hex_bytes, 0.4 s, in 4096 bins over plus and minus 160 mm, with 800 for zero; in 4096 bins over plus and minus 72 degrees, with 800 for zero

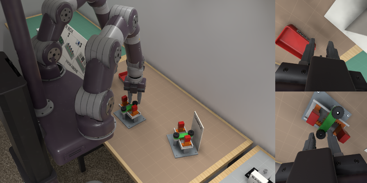R -2 909 1010, -1 100 0, -99 -1 16, 32. L -129 910 1255, 0 100 0, -90 -1 44, 32. Base. Camera 1001, 1 65 76, 100 -1 0

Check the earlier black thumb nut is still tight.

88B88A5C28078035E5A9A800800800800800800A84800800800
